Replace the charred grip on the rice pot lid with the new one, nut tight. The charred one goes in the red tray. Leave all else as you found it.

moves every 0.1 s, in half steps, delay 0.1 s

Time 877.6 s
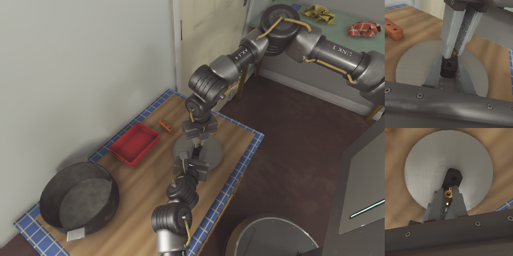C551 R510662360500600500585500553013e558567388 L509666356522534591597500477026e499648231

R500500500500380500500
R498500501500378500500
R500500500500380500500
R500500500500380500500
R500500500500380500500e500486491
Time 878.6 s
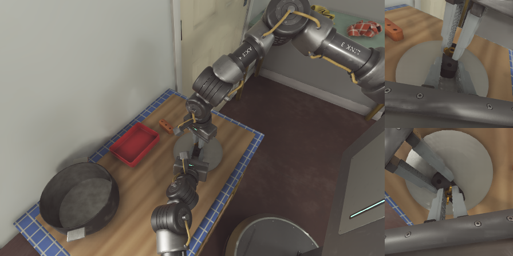C551 R510662360500600500414500550013e558559383 L509666356522534591597500477026e499648231

R500500500499380498500e499500498
R500500500499380498500
R500500500499380498500
R502500499500386500532
R502498499500426500500
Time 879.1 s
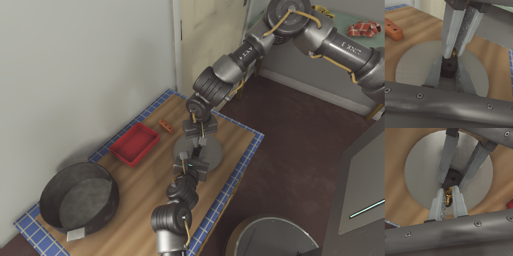C551 R510662360500600500412500452013e558556381 L509666356522534592597500477026e499648231

R500498500499470498500
R499498503
R497500499500500500500
hold
hold
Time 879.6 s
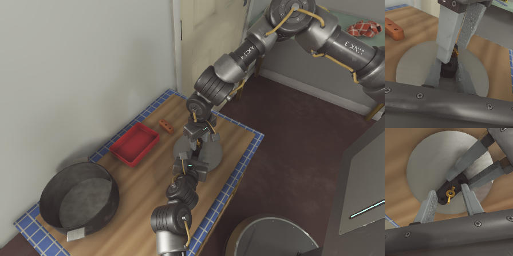C551 R511662360500600500426500433045e558555380 L509666356522534592597500477026e499648231

hold
hold
R497500499500546500500
R497498499500592500500
R496498502500622500500
R499498503500622500500
